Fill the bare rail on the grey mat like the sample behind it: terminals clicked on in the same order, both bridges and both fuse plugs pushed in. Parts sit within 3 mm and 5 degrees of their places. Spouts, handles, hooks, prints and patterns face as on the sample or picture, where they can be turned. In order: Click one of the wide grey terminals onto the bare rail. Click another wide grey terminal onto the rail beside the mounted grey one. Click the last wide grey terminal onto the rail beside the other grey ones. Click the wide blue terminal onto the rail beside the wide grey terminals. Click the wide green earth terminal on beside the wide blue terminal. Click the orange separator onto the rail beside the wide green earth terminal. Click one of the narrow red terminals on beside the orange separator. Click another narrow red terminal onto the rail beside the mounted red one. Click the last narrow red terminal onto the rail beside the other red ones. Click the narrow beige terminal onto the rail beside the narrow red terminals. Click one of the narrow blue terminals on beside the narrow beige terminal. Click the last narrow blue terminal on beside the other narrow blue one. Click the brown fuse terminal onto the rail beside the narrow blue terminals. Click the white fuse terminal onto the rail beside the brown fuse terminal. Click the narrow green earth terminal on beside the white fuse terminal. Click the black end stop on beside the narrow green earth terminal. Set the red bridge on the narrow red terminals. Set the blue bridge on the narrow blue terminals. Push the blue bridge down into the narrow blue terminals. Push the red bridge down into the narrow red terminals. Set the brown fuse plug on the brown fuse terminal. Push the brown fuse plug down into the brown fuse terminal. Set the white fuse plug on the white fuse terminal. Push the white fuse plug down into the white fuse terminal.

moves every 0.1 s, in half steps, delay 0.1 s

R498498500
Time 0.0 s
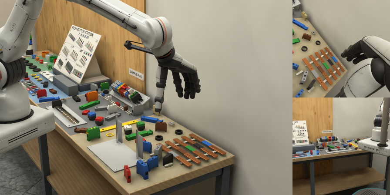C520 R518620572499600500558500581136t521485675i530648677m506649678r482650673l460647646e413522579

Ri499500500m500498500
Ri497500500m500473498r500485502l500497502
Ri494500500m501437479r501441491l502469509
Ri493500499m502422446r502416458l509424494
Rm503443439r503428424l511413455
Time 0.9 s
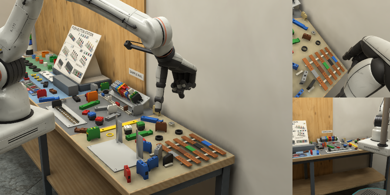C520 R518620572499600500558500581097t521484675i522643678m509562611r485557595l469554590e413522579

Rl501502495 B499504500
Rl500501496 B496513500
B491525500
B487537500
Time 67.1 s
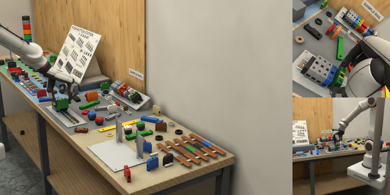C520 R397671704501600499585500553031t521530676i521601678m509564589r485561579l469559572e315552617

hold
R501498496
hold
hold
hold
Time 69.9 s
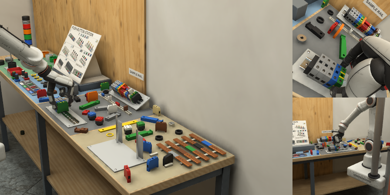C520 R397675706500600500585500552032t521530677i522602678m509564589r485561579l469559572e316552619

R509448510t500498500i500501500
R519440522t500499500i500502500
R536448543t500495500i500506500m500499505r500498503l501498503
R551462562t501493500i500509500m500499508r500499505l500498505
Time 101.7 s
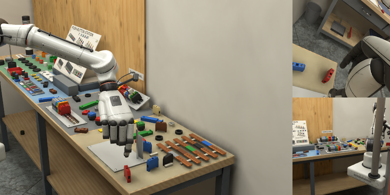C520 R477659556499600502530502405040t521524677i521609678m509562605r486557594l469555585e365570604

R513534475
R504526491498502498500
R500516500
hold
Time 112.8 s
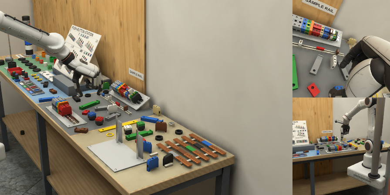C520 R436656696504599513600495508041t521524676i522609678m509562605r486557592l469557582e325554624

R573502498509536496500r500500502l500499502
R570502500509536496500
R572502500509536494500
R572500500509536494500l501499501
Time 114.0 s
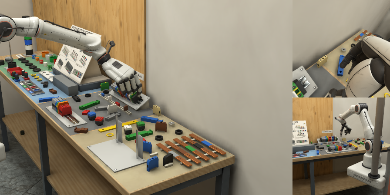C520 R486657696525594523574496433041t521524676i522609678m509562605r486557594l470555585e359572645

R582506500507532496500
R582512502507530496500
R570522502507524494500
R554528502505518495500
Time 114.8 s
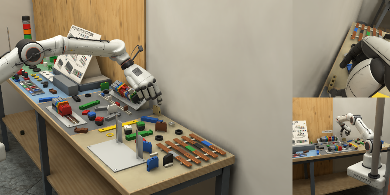C520 R508665696534592521553500415041t521524676i522609678m509562605r486557594l470555585e377597655

R498496500502500500500
hold
R498496498500500500500
R498498498
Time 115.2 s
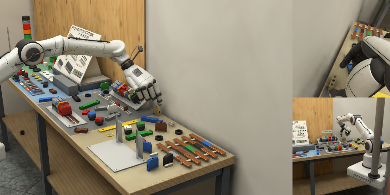C520 R508665696534592521553500415041t521524676i522609678m509562605r486557594l470555585e377597655

hold
hold
hold
R498496498
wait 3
R502508500
R504518501
R505528503
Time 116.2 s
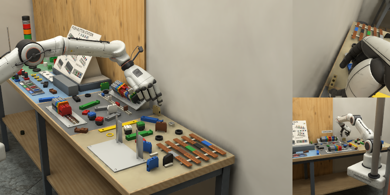C520 R509667697534592521553500415041t521524676i522609678m509562605r486557594l470555585e378599655

R505530505500498498500
R505532503
R503532503
R502524502
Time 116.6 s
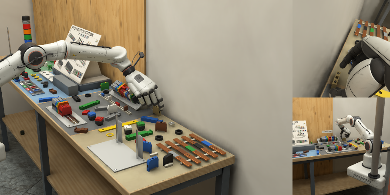C520 R510674698534591521553500415041t521524676i522609678m509562605r486557594l470555585e380602656

R502514502
R500506500
hold
hold
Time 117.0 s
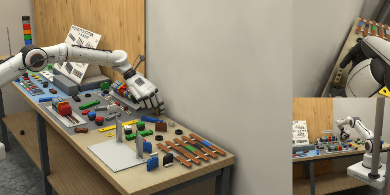C520 R511677698535591521553500415041t521524676i522609678m509562605r486557594l470555585e380604657

hold
Rt500503500i500497500
Rt500506500i500495500
hold
Rt500505500i500495500
Rt500504500i500495500
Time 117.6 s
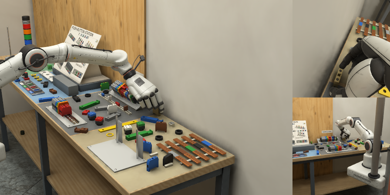C520 R511677698535591521553500415033t521529676i522605678m509562605r486557594l470555585e380604657

Rt500504500i500495500
Rt500503500i499495500
Rt500499500i499499500
Rt501508499i501491498m500500498r500500498l500501498
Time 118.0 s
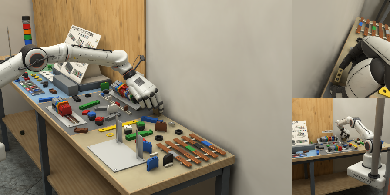C520 R511677698535591521553500415028t521532676i521601678m509562605r486557594l470555585e380604657

Rt502519496i503481495m500499495r500500496l501500496
R498496498t502528493i503474493r500500496l501501496
R495482497i503475493m500500495r500500496l501501496
R493462497t502527493i503474493m500500495r500500496l501501496
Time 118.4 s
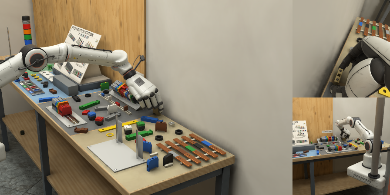C520 R511676698535591521553500415025t521534676i521598677m509561600r486557589l470556580e380603656

R487436495500498500500r500500496
R478420493500494500500m500500496r499501496l500501497
R460416489500486500500m500500496r499501496l500501497
R444426488500478502500
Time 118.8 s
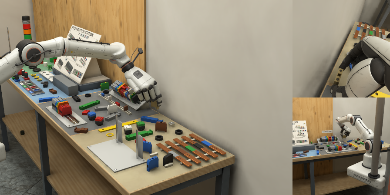C520 R507663697534591523556499417025t521534676i521598677m509562595r486558585l470557577e374591653

R429442487500470502500m500500496r500501496l500501497
R419460486500466500500
R411476486500464500500m500501497l500501498
R409486488500464502500m500502498r500502498
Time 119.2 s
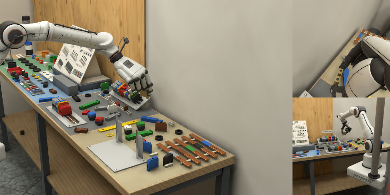C520 R489652695527591531576499435025t521534676i521598677m509562590r486558581l469559573e358570642

R413494489500462502500
R417498488500462502500
R419498488498462502500
R422498489498462502500
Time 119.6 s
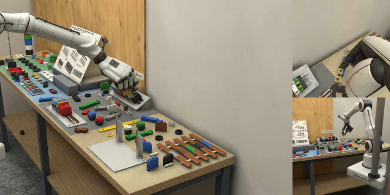C520 R470651693518591536591499458026t521534676i521598677m509564589r486560580l469559573e343560632

R424498489500462502500
R424498491500462502500
R428498492500464502500
R435498492500466502500
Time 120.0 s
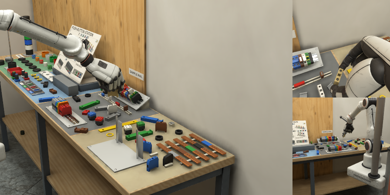C520 R455651691508592539598499482026t521534676i521598677m509564589r486560580l469559573e331555624

R439498491500468502500
R441498493500470502500
R437498494499468504500
R431498495499466504500
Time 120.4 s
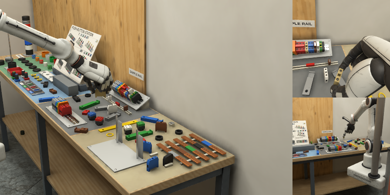C520 R441652690499592540600499505026t521534676i521598677m509564589r486560580l469559573e323553619

R427498494500466502500
R421502495500464502500
R413510495501462504500
R411526498501462504500
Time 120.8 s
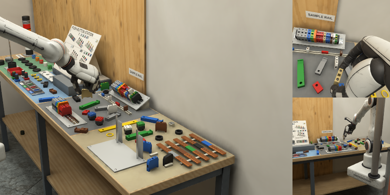C520 R424652689489592537596499530026t521534676i521598677m509564589r486560580l469559573e314552615

R416546503501464504500
R432562509501470504500
R459566511501480504500t501526493r499501499
R480560511
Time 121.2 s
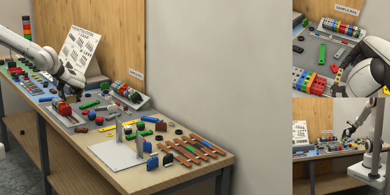C520 R408663689480592533586500551026t521534676i521598677m509564589r486560580l469559573e314552615

R491546506
R495528503
R498512500
hold
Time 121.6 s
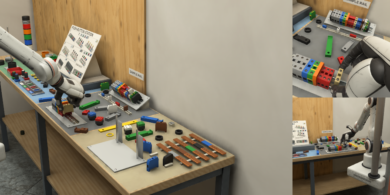C520 R406672690478592533585501553026t520534676i521599677m509564589r486561579l469559573e319552617

R500498500
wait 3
R500498502
hold
R500500500
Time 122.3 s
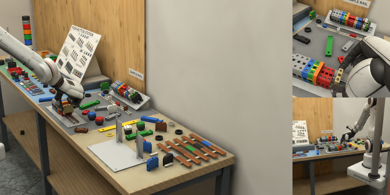C520 R406671691478592533585501553026t520534676i521599677m509564589r486561579l469559573e319552617

hold
hold
R497502503502500500500
R494508508
R492512508
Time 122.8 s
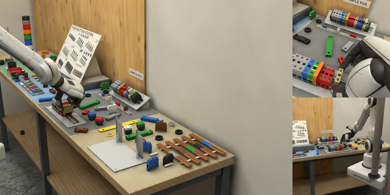C520 R406672691478592534585501553026t520534676i521599678m509564589r486561579l469559573e319552617

R493512506
R495510503
R497510503
R498512502
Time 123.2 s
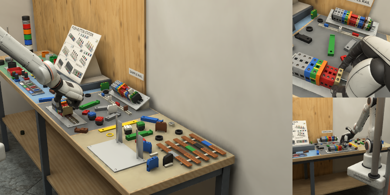C520 R404675693478592534585501553026t520534676i521599678m509564589r486561579l469559573e321552618

R498516500
R498518500
R498524500
R496524501t503526494
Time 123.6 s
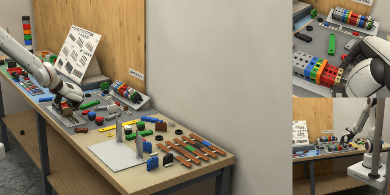C520 R405676693479591535585500553026t521533676i521598677m509564589r486561579l469559573e322552619

hold
hold
R496508501
R496496499
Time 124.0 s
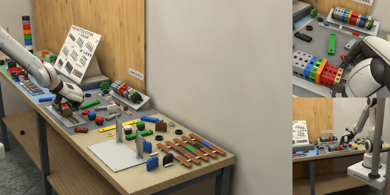C520 R405676693478591535585500553026t522533676i522597677m509564589r486561579l469559573e322553618

R498494498500502500500
R498492500
hold
hold
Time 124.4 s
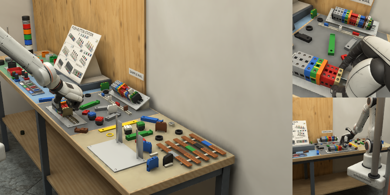C520 R405675693479591534585500552026t520533676i521598678m509564589r486561579l469559573e320552618

hold
R500492498
R501484496
R503482495
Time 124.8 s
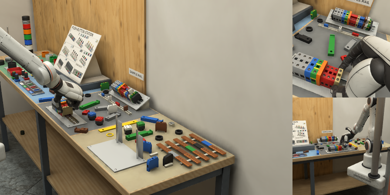C520 R405673692479591535585500552026t521533676i521598678m509564589r486561579l469559573e319552617

R503486495
hold
R500496498
hold
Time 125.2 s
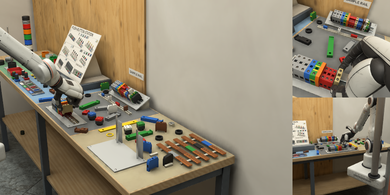C520 R405672692479591534585500552026t521533676i521598678m509564589r486561579l469559573e318552617

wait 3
R500504502500498500500
R499510504
R499512504
R498512500
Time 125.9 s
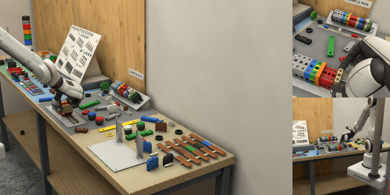C520 R405673692478591534585500553026t521533676i521598678m509564589r486561579l469559573e320552618

R498512500
R498512500
R498512502
R498514502
